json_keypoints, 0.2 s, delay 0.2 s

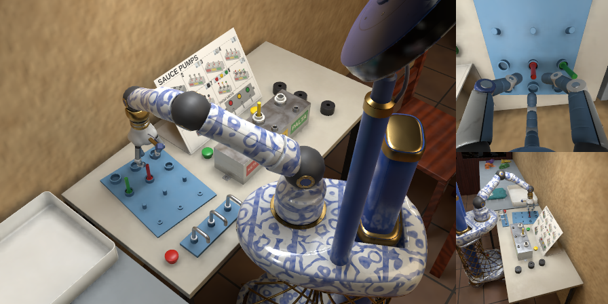R 564 -166 920, 0 0 -100, 93 38 0, 37, tips 0 -27 147, 23 13 146, -23 13 146. Base. Camera 90 937 2153, 13 -68 -72, -99 -17 -1
{"arm": {"points": [564.6, -166.0, 1039.7, 537.7, -176.7, 919.8, 590.9, -155.1, 919.7], "thumb": [0.0, -27.1, 146.7], "index": [23.2, 13.4, 146.3], "middle": [-22.8, 13.0, 146.3]}, "base": [0.0, 0.0, 0.000]}

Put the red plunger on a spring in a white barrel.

{"arm": {"points": [567.4, -164.1, 1032.3, 541.5, -174.7, 912.2, 594.6, -153.1, 912.5], "thumb": [0.0, -27.1, 146.3], "index": [23.3, 13.5, 146.3], "middle": [-23.4, 13.7, 146.1]}, "base": [0.1, 0.0, 0.000]}
